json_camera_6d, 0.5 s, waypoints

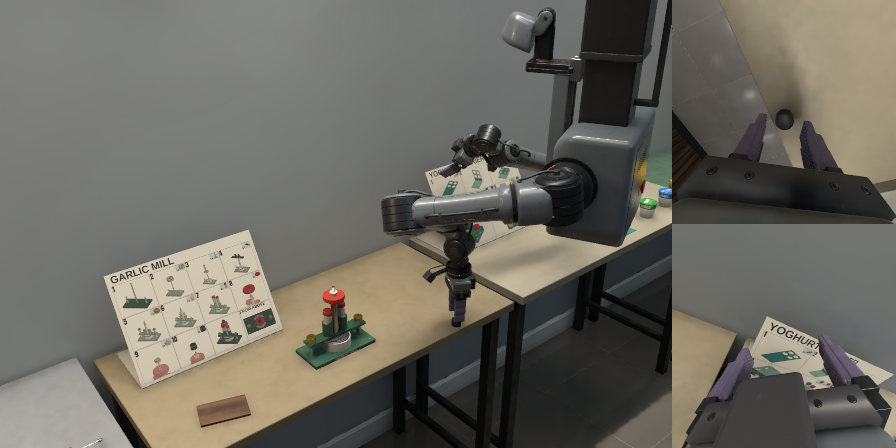R 375 -205 2220, -38 24 89, 43 -81 40, 94. L 340 248 1912, 4 90 43, -10 -42 90, 48. Base. Camera 1919, -4 -90 -43
{"right": {"position": [0.375, -0.205, 2.220], "rotation": [-0.817, -0.539, -0.204, 0.432, -0.808, 0.401], "gripper": 0.094}, "left": {"position": [0.340, 0.248, 1.912], "rotation": [-0.995, 0.076, -0.072, -0.097, -0.420, 0.902], "gripper": 0.048}, "base": [0.000, 0.000, 0.000]}

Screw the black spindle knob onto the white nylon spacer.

{"right": {"position": [0.374, -0.205, 2.220], "rotation": [-0.817, -0.539, -0.205, 0.432, -0.808, 0.401], "gripper": 0.094}, "left": {"position": [0.341, 0.272, 1.923], "rotation": [-0.994, 0.079, -0.080, -0.106, -0.420, 0.901], "gripper": 0.048}, "base": [0.000, 0.000, 0.000]}
